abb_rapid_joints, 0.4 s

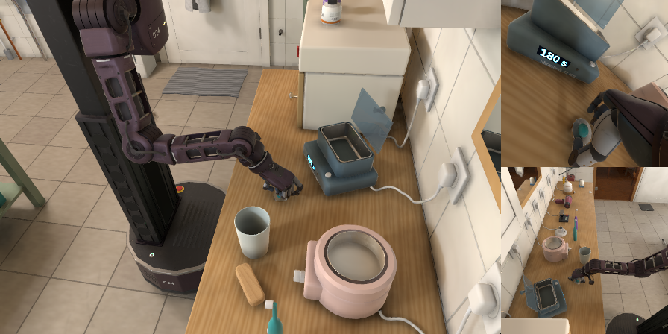R joints 5 19 -1 96 12 -64 12, 486 -257 8, 1 0 -100, 99 -13 1, 30, tips 13 10 91, 13 69 91, 5 36 62, -8 34 55, -18 33 50. Torso joints 741. Camera 560 -892 753, -17 69 -71, 98 18 -6
MoveAbsJ [5.4,18.6,-1.1,96.2,11.8,-64.2,11.7], vmax, fine, tool0;
g_MoveTo 30.4;
Set_thumb [13.1,9.9,90.7];
Set_index [12.8,69.2,91.1];
Set_middle [5.1,36.4,62.2];
Set_ring [-8.3,33.7,55.4];
Set_little [-18.0,33.0,50.1];
Set_torso [741.3];

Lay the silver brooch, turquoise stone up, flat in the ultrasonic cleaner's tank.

MoveAbsJ [5.3,18.3,-1.4,94.1,11.5,-61.9,11.5], vmax, fine, tool0;
Set_thumb [13.0,9.6,90.5];
Set_index [12.5,69.3,91.0];
Set_middle [5.1,36.4,62.1];
Set_little [-17.3,33.2,49.6];
